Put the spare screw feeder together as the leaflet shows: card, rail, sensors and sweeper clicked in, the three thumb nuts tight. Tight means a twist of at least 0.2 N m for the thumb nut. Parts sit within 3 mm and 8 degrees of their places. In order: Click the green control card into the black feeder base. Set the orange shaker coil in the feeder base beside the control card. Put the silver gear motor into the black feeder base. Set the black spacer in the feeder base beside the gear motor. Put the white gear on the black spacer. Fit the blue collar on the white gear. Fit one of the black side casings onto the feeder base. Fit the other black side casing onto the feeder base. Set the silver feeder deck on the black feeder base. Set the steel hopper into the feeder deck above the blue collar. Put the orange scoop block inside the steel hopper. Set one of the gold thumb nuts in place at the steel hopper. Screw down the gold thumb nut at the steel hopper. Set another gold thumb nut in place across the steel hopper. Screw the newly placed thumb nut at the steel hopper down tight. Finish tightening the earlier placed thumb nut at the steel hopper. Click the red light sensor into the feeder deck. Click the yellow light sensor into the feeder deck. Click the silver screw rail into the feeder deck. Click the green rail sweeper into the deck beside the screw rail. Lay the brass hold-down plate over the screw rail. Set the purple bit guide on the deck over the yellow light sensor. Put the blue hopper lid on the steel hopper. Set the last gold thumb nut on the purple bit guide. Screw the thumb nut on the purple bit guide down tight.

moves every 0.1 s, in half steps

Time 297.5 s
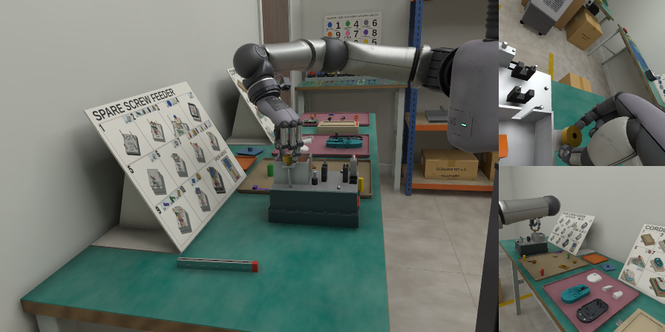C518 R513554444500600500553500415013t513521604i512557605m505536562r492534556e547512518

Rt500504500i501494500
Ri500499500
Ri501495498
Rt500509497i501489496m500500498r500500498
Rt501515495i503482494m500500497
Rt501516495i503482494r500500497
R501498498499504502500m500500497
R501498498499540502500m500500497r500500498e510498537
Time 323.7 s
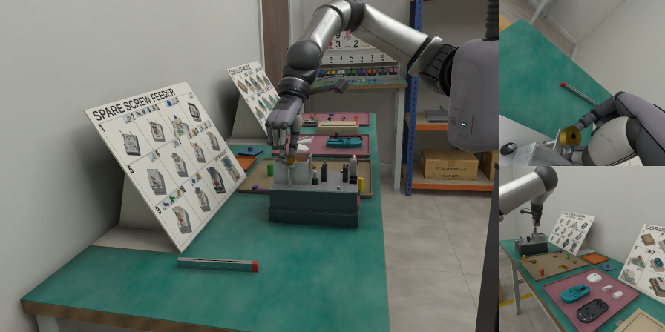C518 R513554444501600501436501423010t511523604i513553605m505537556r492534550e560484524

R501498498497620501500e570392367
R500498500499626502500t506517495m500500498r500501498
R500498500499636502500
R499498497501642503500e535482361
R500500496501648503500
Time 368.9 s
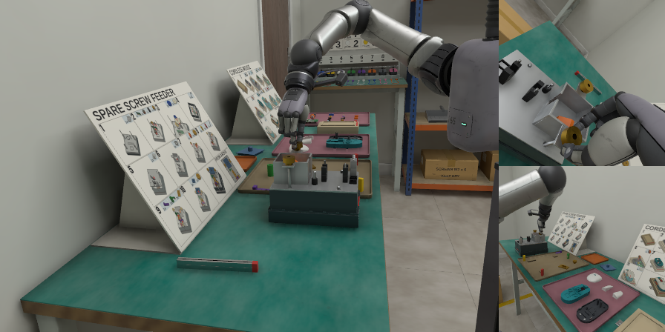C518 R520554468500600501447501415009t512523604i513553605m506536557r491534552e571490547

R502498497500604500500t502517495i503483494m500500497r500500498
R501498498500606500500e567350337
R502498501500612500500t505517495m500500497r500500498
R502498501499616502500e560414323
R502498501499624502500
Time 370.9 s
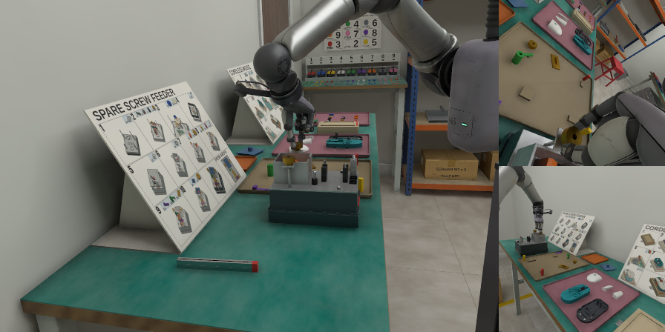C518 R520554468500600500563500578009t512524604i513554605m506537553r491536547e565479481

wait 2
Rt504512497i502488497
Rt501504499i500496499
Rt500499500i500501500
Rt500497500i500502500
Rt500496500i500502500
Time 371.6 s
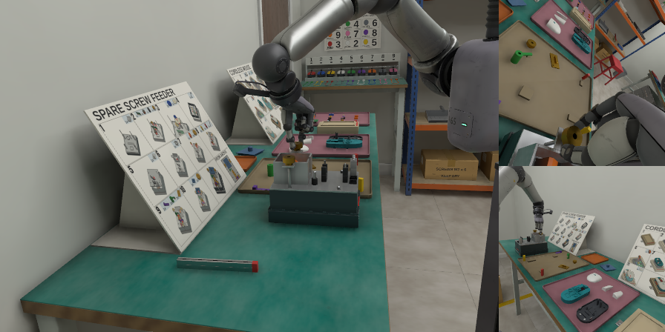C518 R520554468500600500563500578013t512522604i513557606m506537553r491536547e565479481

Rt500495500i500504500
Ri500505499m500499504r500499504
Rt501498500m500500505r500498505
Ri500502500m500500505r500498506
Rm500500505r500499505
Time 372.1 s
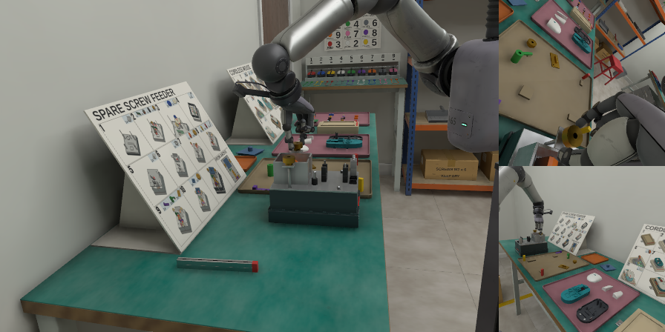C518 R520554468500600499563500578019t513518604i513562605m506537558r491534552e565480481

R501498498500498500500i500499500m500500504
R501498498500494500500i500499500m500500503r500500502
R501498498500480500500
R503500499500444500500r500500501e519478503
R503500499500406500500m500500501
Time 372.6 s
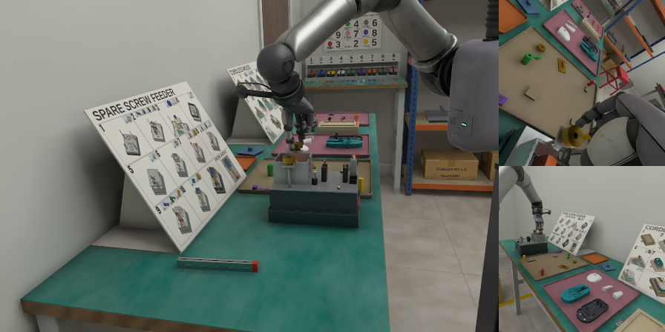C518 R520554468501600499549500587019t513518604i513561605m506537562r491534555e566478480

R501498498499378502500e548450514
R501496498500366500500
R501496498500362500500e555444537
R503498499500360500500
R503498499500360500500e548450566
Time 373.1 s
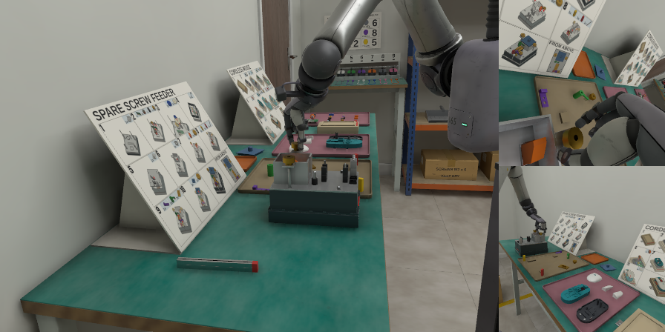C518 R520554468501600500458501591019t513518604i513561605m506537562r491534555e576468486

R504498498500360500500
R502498497500362500500e533466590
R502498497500362500500
R504500498500362500500e515490616
R505500496500362500500
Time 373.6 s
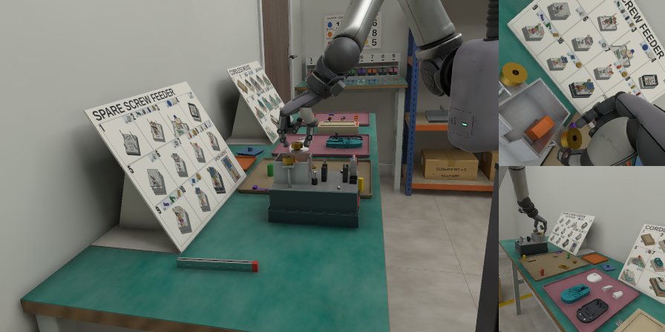C518 R520554468501600501401501517019t513518604i513561605m506537562r491534555e583461503

R504500498499370502500
R504498498499378502500e477546642
R501500498499386502500
R500498500499392502500
R497500501499394502500
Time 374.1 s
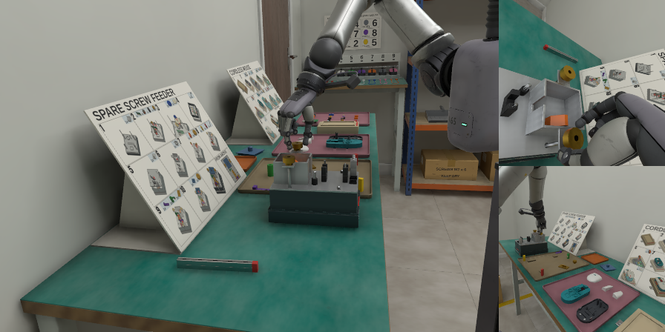C518 R520554467501600501421501439019t513518604i513561605m506537562r491534555e578471531

R499498502499392502500
R499498502499388502500
R501498503499402502500
R500498500497428501500
R501498498499458502500
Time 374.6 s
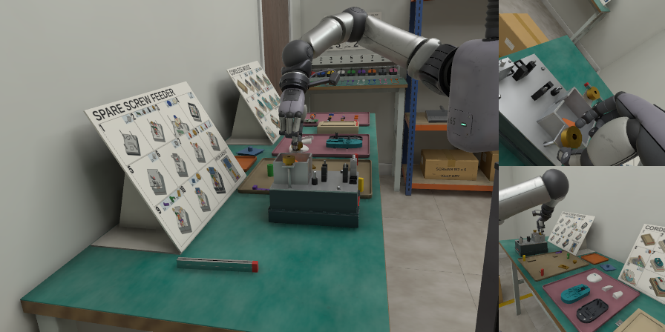C518 R520554468500600501474500403019t513518604i513561605m506537562r491534555e569494548

hold
R501498498500492500500
hold
hold
hold
Rt500505500i500495500
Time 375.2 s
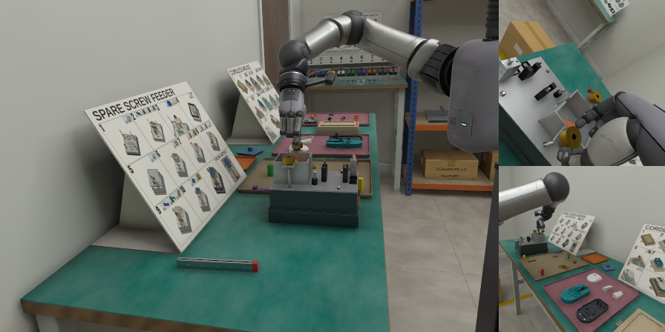C518 R520554468500600500479500402019t513518604i513561605m506537562r491534555e568496548

hold
Ri500494500
Rt500499500i500494500
Ri500496500
Rt501507499i501494498m500500499r500500499
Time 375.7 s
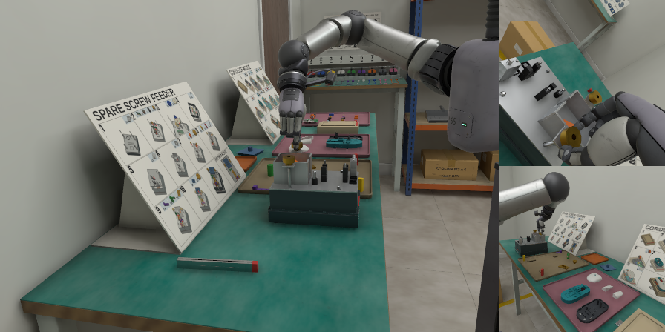C518 R520554468500600500479500402014t513520605i513555606m506537562r491534555e568496548

Rt501515497i502489496m500500497r500500498
Rt502519495i503484494
R503500499500522500500t501517495m500500497r500500498
R501500498502558501500i502482494m500500497r500500498e525454494
R503500495502590501500i502483494r500500498e541402465
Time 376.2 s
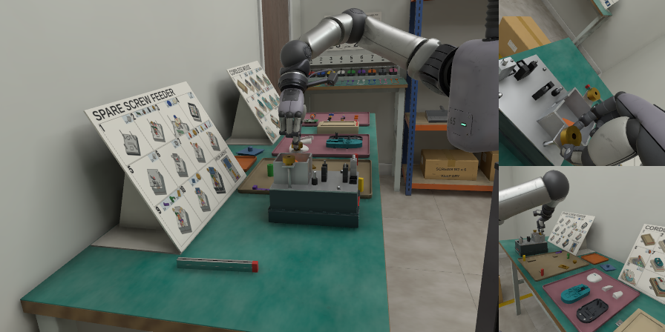C518 R520554468500600501469501405010t511523604i514554605m506537558r491534553e569494548

R503500495500606500500t503515496m500500497r500500498
R505498496499608502500t504517495r500500498
R504498498499608502500t506518495m500500497r500500498
R502498501499610502500r500500498
R501498503499612502500t508518495i501486495m500500498r500501498
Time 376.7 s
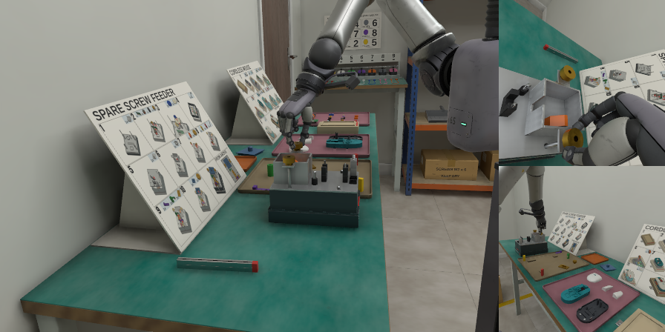C518 R520554467501600501413501451010t509523604i514553605m506537554r491534550e581465523

R501498503499622502500e559450320
R501498503501632503500
R500498500501640503500m500501499r500501499
R501498498502642501500e486518402
R502500497500642500500e457530433
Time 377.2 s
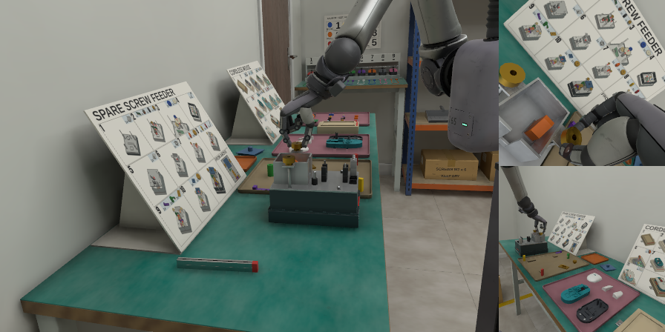C518 R520554468501600500404500529010t513523604i513553605m506537553r491535548e588460492

R503500495500642500500e433542460
R502500497501644498500e429550462
R502500497501644498500
R503500495501644498500e436558455
R503500495501644498500
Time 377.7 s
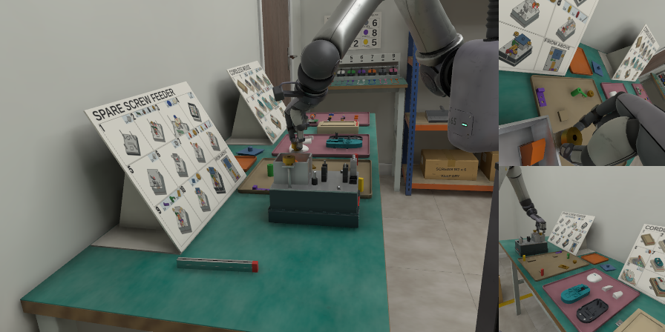C518 R520554468500600499482501598010t513523604i513554605m506538553r491536548e576469483

R502500497501644498500e436562478
R500498496499638497500
R500498496499602497500
hold
R500500496500524500500
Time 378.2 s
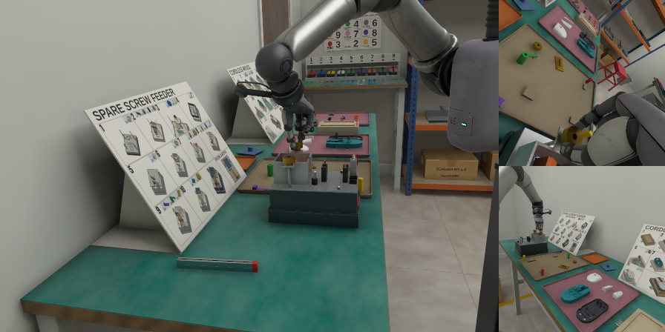C518 R520554468500600499558500582010t513524604i513554605m506538553r491536548e566479480

hold
Rt502515495r500501499
hold
Rt501508498i501491498
Rt500501500i500499500r500499501
Rt500498500i500501500
Rt500497500i500502500
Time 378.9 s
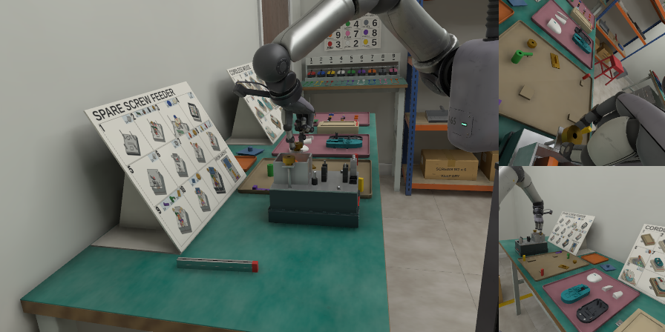C518 R520554468500600500563500578012t513523604i512557606m506538553r491536548e565479480

Rt500496500i500503500
Rt500496500i500503500m500499502r500500501
Ri501503499m500499505r500499504
Ri500502500r500498505
Rt499499500i500501500m500500505r500499505
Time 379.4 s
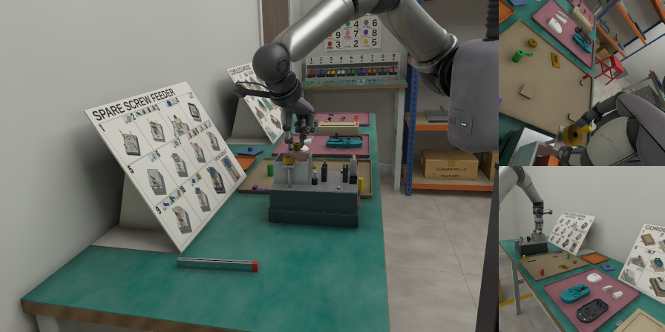C518 R520554468500600499563500578018t513519604i513561605m506537557r491534551e565479480

Rm499500505r500500504
R502498501500498500500
R502498501500492500500t500499500m500500503
R502498501500472500500
R501498498500434500500m500500501e524476499
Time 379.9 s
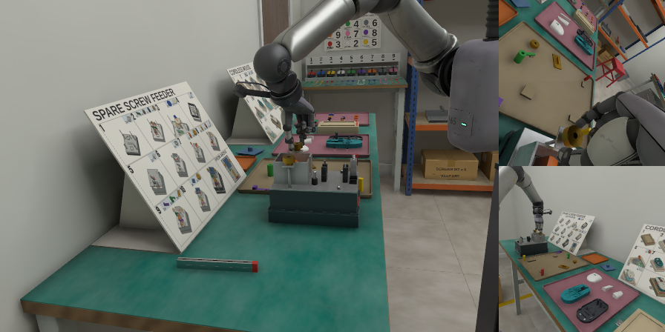C518 R520554468500600499559500581019t513518604i513561605m505536562r491534555e566479480

R501498498502400501500
R501498498502378501500e549450512
R503496499500368500500
R503496499500366500500
R501498498500364500500e553448550
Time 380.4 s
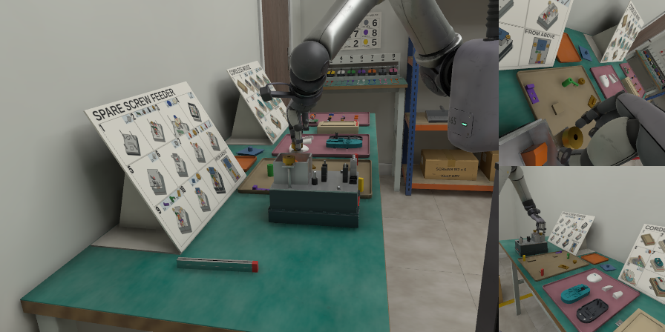C518 R520554468500600500484500599019t513518604i513561605m505536562r491534555e575470483

R502498497500364500500
R502498497500366500500e542460576
R504498498500366500500
R504498498500366500500e525476596
R504500498500366500500
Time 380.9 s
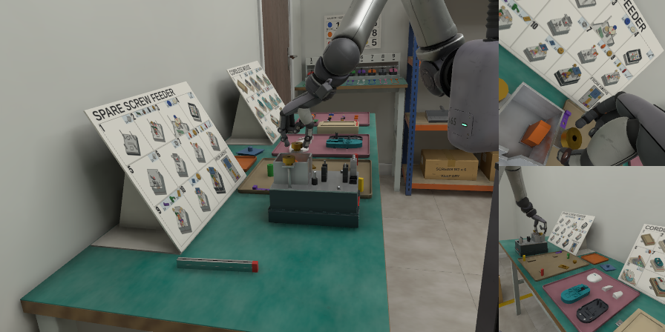C518 R520554468501600500410500544019t513518604i513561605m505536562r491534555e583462497

R504500498500366500500e500502620
R504500498500368500500
R504498498499374502500e467552661
R501498498499382502500e453588676
R500500500499392502500
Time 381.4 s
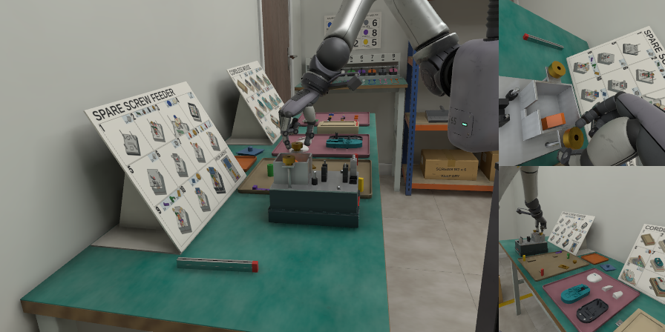C518 R520554467501600501407501464019t513518604i513561605m505536562r491534555e580467525

R496500502499396502500
R499500502499396502500
R499498502499390502500
R499498502499382502500
R500498500497382501500
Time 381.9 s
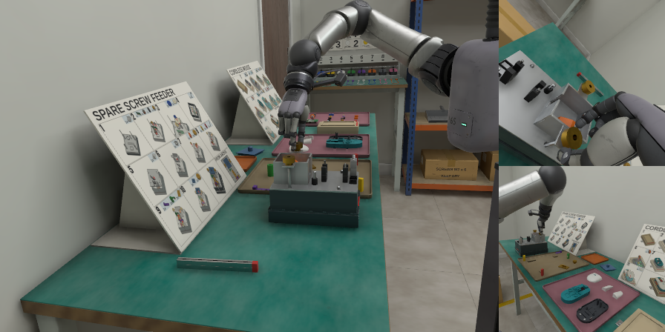C518 R520554468500600501455501411019t513518604i513561605m505536562r491534555e570493547

R501498498497406501500
R502498497497440501500
R502498497497470501500
hold
R503498499500496500500
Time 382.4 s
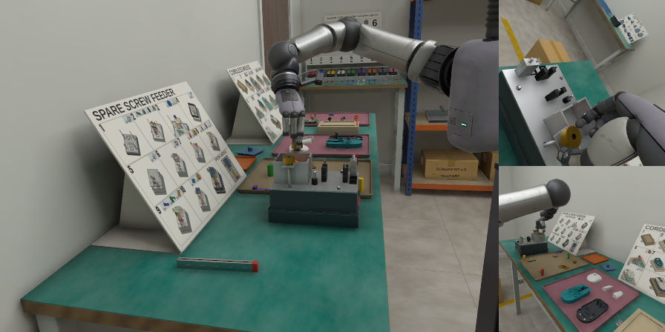C518 R520554468500600500505500400019t513518604i513561605m505536562r491534555e564501546

hold
hold
Rt500505500i500495500
hold
Ri500495500
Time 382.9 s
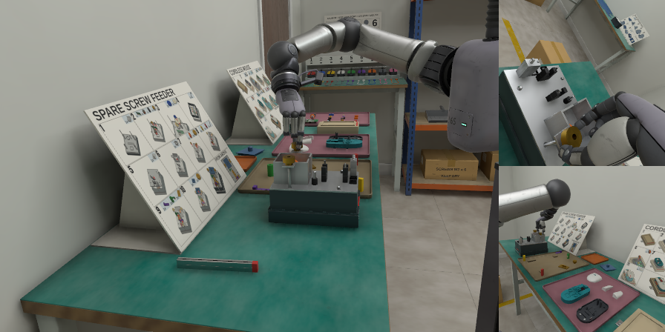C518 R520554468500600500505500400013t513521604i513557606m505536562r491534555e564501546

Rt500504500i500494500
Rt500504500i500494500
Rt500501500i500498500
Rt500507498i501492497m500500499r500500499
Rt501513496i502486495m500500497r500500498
R501500498500510500500t501517495i503483494
R501500498502546501500m500500497r500500498e522482514
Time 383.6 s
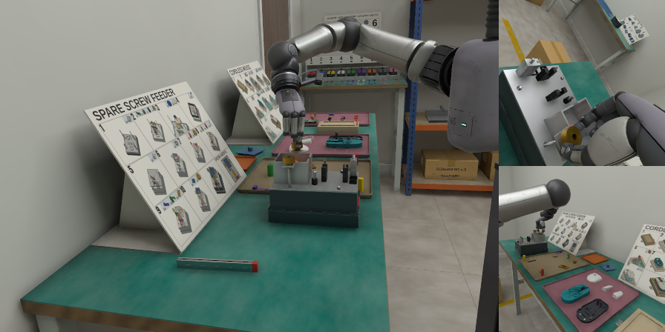C518 R520554468500600500505500400010t513523604i513554605m505537561r491534554e564500546

R501498498502586501500t501517495i503483494m500500497r500500498
R501498498500610500500r500500498
R502498497499616502500m500500497r500500498
R502500497497614501500
R502498497497612501500t503517495m500500497r500500498
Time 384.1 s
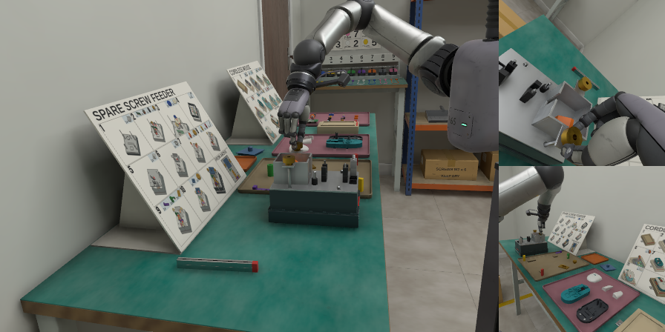C518 R520554468500600502441501419009t511523604i513553605m505537556r491534551e573484543

R501498498497610501500
R500498500498610499500
R500498500500612500500t506517495m500501498r500501498
R500498500500618500500e546452337
R500498500501626503500
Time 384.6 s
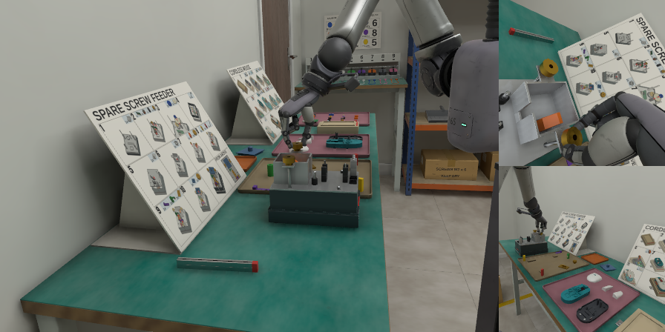C518 R520554468501600501401501483010t511523604i513553605m505537553r491535548e586461509

R501500498501634503500e507498377
R502500497501638503500i502484495r500501499
R502500497502638501500e469528414
R502500497500638500500e446540443
R502500497501638498500e436548455
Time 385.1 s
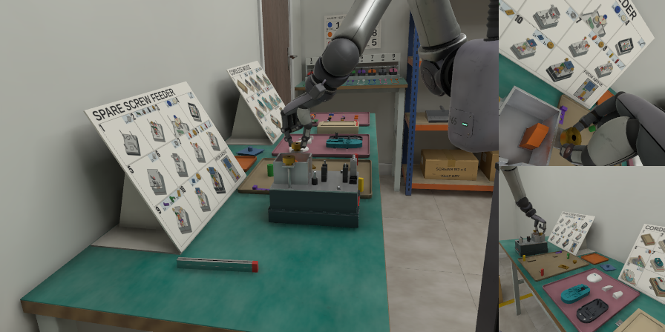C518 R520554468500600500429500570010t512523605i513553605m505538552r491536547e583463488

R502500497499640497500
R503500495499640497500e438556456
R503500495499638497500
R503500495501610498500t505518494
R502500494501570498500
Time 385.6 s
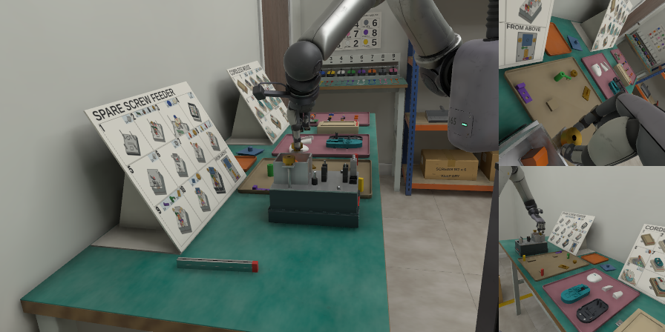C518 R520554468500600500508500600010t512523604i513553605m505538552r491536547e572473480

hold
hold
hold
hold
R501500498498542499500e477518507
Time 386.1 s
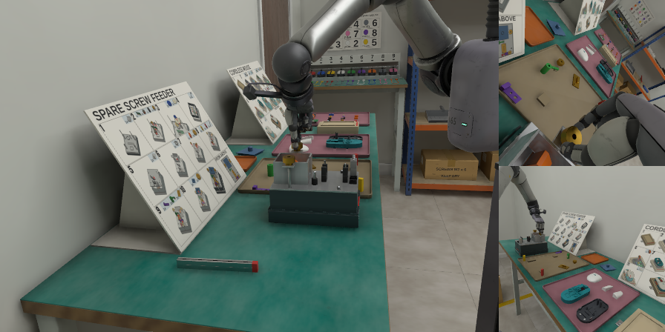C518 R520554468500600501529499596009t513524604i513554606m505538552r491536547e570475479

R501500498498578499500
R499500497498576499500
R499500497498548499500
hold
hold
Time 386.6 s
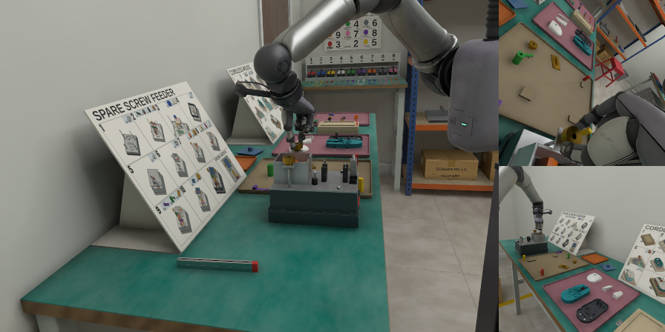C518 R520554468500600500562500578009t513524604i513554606m505538552r491536547e566479480

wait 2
Rt501508498i501491497
Rt501500500i500499500
Rt500498500i500501500
Rt500497500i500502500
Rt500496500i500503500
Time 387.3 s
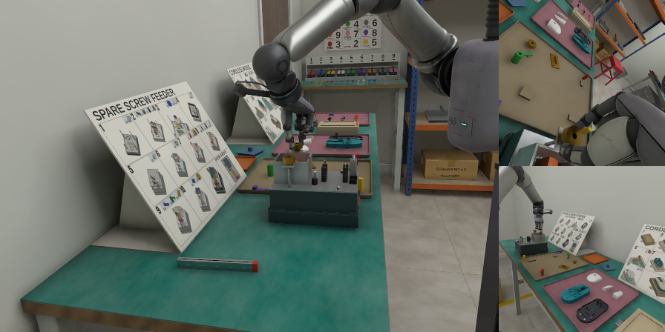C518 R520554468500600500563500578013t513522604i512557606m505538552r491536547e565479480

Rt500495500i500506499m500499502r500499502
Rm500499506r500498505
Ri500502499m500498506r500498506
Rm500499506r500499505
Ri500499500m500500505r500500504
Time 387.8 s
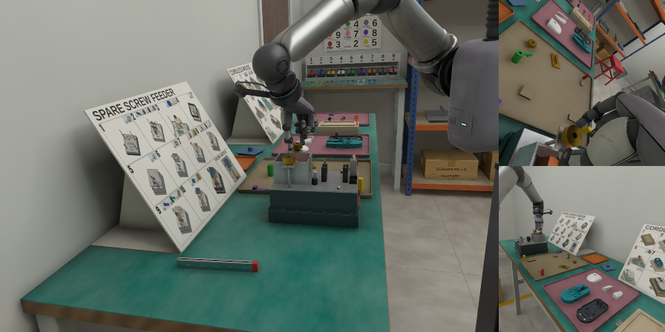C518 R520554468500600500563500578019t513518604i512562605m505536559r492534553e565479480

R503500499500496500500
R503500499498492499500
R502500501498466499500m500501501
R500500500500426500500e528472501
R500498500500388500500
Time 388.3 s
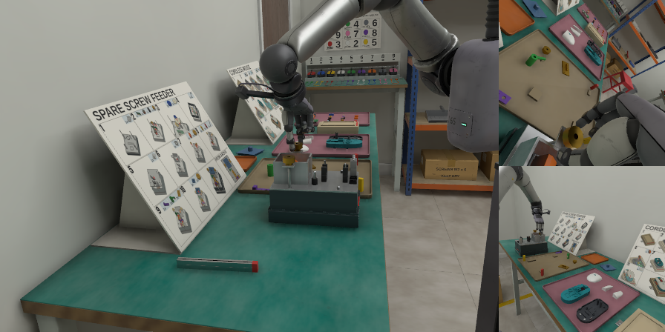C518 R520554468501600499542501591019t513517604i512561605m505537562r492534555e567478480

R502498497500368500500t499500500e554446515
R504498498500358500500
R503498499500356500500e558442543
R501498498502356501500
R501498498500356500500e549452573
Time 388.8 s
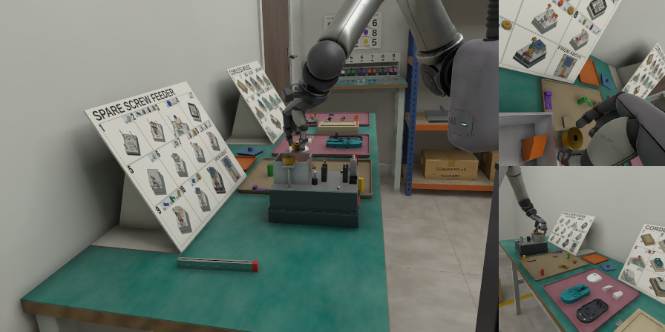C518 R520554468501600500448500585019t512517604i512561605m505537562r492534555e578467486

R502498497500356500500
R504498498500356500500e530470602
R505498496500356500500
R505498496500356500500
R504500498500362500500e491516634
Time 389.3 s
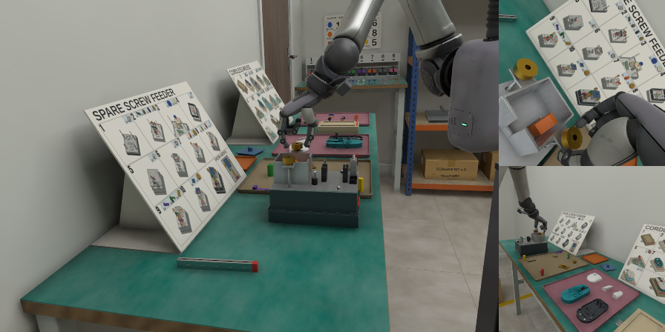C518 R520554468501600501400501501019t512517604i512561605m505537562r492534555e584461505

R504500498499376502500e473542651
R503500499497386501500e456576668
R500500500499394502500
R497498501499398502500
R497498501499400502500
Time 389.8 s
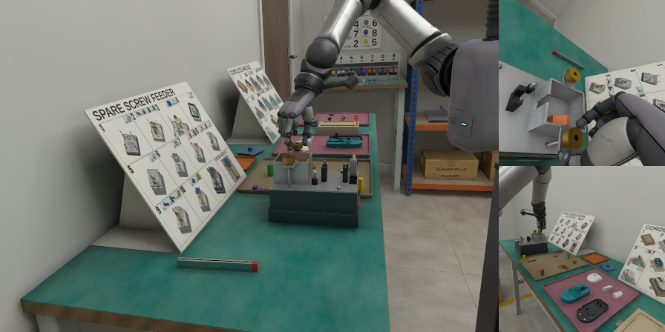C518 R520554468500600501424501436019t512517604i512561605m505537562r492534555e576475536

R499498502499394502500
R499498502499384502500
R502498501499396502500
R501498498497424501500
R501498498497456501500
